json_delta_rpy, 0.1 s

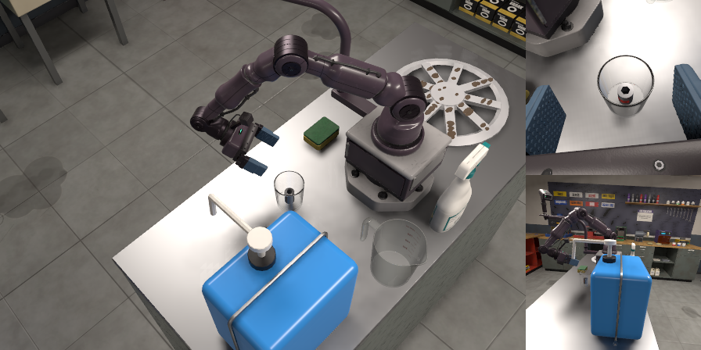R 267 -197 1076, -41 80 -45, 87 49 9, 94. Camera 767 400 2084, -36 -45 -82, -72 69 -6

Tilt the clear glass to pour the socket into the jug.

{"arm": {"position": {"x": 0.1, "y": 3.7, "z": -11.9}, "rotation": {"roll": 1.6, "pitch": 2.3, "yaw": -2.2}}}
